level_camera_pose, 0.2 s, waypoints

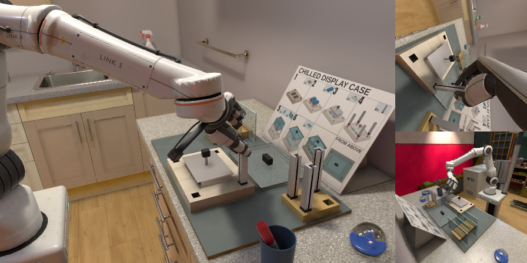R 90 364 676, 62 75 24, -35 -1 94, 13, tips 22 49 176, 34 83 178, 10 83 177, -14 60 79, -31 59 72. Base. Camera 1430, -2 42 91, 100 6 0
R523591419562575524465499594013t500500500i500500500m500500500r500500500l500500500 B500500500

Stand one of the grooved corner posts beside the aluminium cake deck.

R523592419562575524465499594000t504533486i497483493m498484492l501500501
